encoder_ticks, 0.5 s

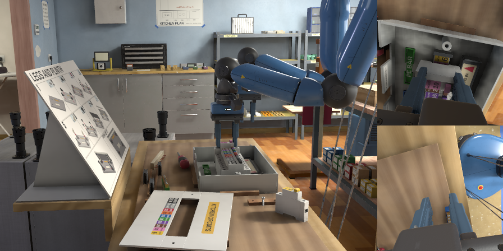R joints 2 -9 123 0 -113 92, 364 -226 116, 0 0 -100, -100 7 0, 29. L joints -25 13 93 0 -106 -65, 474 33 94, 1 -1 -100, -100 0 -1, 41. Torso joints 806. Base. Camera 645 1301 414, -4 -98 -20, -100 5 -1
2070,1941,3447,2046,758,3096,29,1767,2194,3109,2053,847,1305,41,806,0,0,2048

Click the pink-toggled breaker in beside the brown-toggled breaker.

2070,1940,3448,2046,758,3096,29,1768,2192,3105,2049,850,1304,31,806,0,0,2048
